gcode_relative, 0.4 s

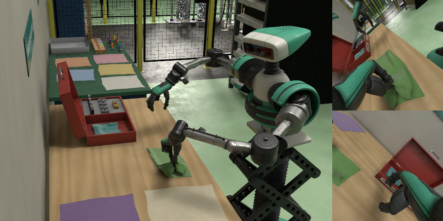R 495 -282 149, 9 0 -100, 98 15 9, 56, tips 15 11 124, 24 82 125, 7 82 125, -10 40 66, -22 39 60. L 519 73 62, -1 -1 -100, 2 100 -1, 0, tips 13 -40 123, 23 -46 124, 5 -49 125, -10 -43 56, -22 -42 51. Base. Camera 978 1469 951, -26 -87 -41, -96 28 2

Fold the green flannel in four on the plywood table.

T1 G91 G1 X0.0 Y0.0 Z0.0 A0.0 B0.0 C0.0 S56.1
T2 G91 G1 X0.3 Y2.1 Z-2.6
